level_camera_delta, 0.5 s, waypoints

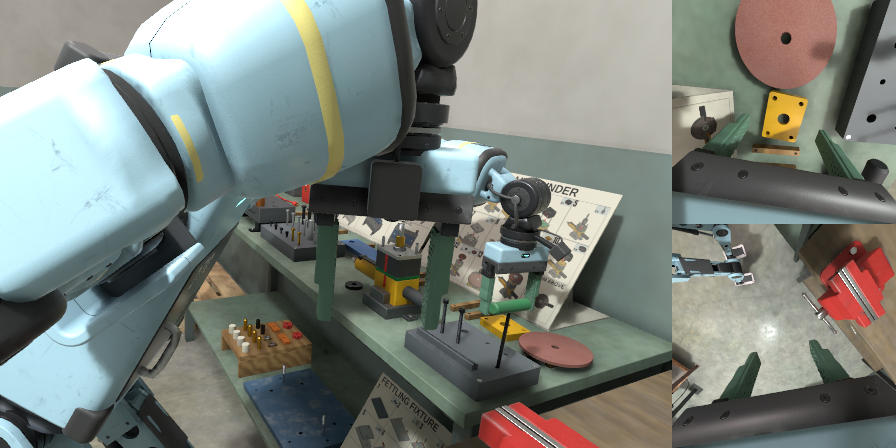R 42 149 354, -1 100 -1, 100 1 -4, 68. L 349 355 885, -1 100 1, -94 0 -35, 92. Base. Camera 407, 2 24 97, 100 -7 0

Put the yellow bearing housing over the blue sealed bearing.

R500500500 L501512499500500500488 B500500500
